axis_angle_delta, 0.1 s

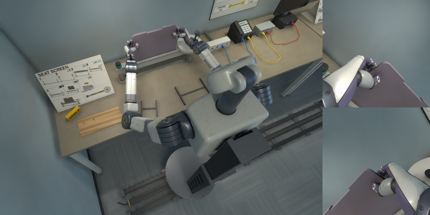R 779 -134 1101, 58 81 -9, 81 -58 1, 15, tips 16 46 120, 20 76 125, 4 75 125, -12 77 121, -28 84 109. L 780 133 1100, 56 -83 -9, -83 -56 -1, 14, tips 17 -46 120, 21 -75 125, 4 -74 125, -13 -77 121, -28 -81 109. Base. Camera -175 377 1962, 45 -20 -87, -40 -92 1

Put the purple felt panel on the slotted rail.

right position: -0.7 0.3 -0.4; rotation: -0.07 -0.97 -0.23 2.2; gripper: 0.0; thumb: 0.2 1.5 -0.7; index: 0.1 -1.2 -0.2; middle: 0.1 -0.9 -0.3; ring: 0.0 -0.3 0.0; little: 0.0 -0.1 0.0
left position: -0.9 -0.2 -0.4; rotation: -0.25 -0.93 0.27 1.9; gripper: 0.0; thumb: 0.3 -1.4 -0.7; index: 0.0 1.1 -0.2; middle: 0.0 1.0 -0.3; ring: 0.0 0.2 0.0; little: 0.0 0.2 0.0
base: 0.0 0.0 0.0
